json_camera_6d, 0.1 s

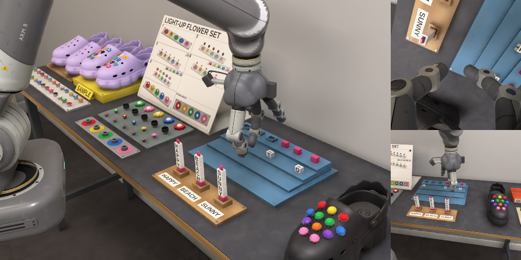R 116 27 1084, 6 89 46, 52 -42 75, 23, tips 0 -24 176, 30 121 160, 0 22 178, -30 125 157. Base. Camera 666, -7 -89 -45
{"arm": {"position": [0.116, 0.027, 1.084], "rotation": [-0.855, -0.194, 0.481, 0.515, -0.420, 0.747], "gripper": 0.023, "thumb": [0.000, -0.024, 0.176], "index": [0.030, 0.121, 0.160], "middle": [0.000, 0.022, 0.178], "ring": [-0.030, 0.125, 0.157]}, "base": [0.000, 0.000, 0.000]}

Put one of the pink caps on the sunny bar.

{"arm": {"position": [0.159, 0.029, 1.109], "rotation": [-0.979, -0.031, 0.200, 0.192, -0.459, 0.868], "gripper": 0.023, "thumb": [0.000, -0.024, 0.176], "index": [0.030, 0.124, 0.157], "middle": [0.000, 0.022, 0.178], "ring": [-0.030, 0.125, 0.157]}, "base": [0.000, 0.000, 0.000]}
